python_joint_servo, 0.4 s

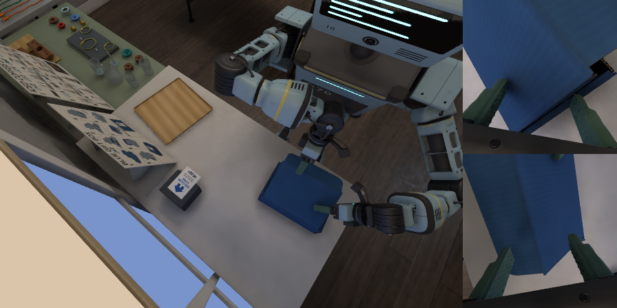R joints 135 14 -91 113 87 -86 11, 437 15 205, 31 4 -95, 95 -4 31, 70. L joints 86 45 -51 104 92 -84 -97, 504 161 108, -2 -53 -85, -55 71 -44, 80. Torso joints 374. Base. Camera 789 -59 915, -34 -21 -92, -50 87 -1
right.servo_j([2.362, 0.242, -1.597, 1.965, 1.521, -1.509, 0.190])
right.gripper.move(0.070)
left.servo_j([1.493, 0.790, -0.893, 1.816, 1.603, -1.462, -1.698])
left.gripper.move(0.080)
torso.move(0.374)
base.move(0.000, 0.000, 0.000)

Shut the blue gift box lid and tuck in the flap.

right.servo_j([2.330, 0.083, -1.693, 1.847, 1.459, -1.492, 0.231])
left.servo_j([1.483, 0.788, -0.897, 1.814, 1.591, -1.448, -1.705])
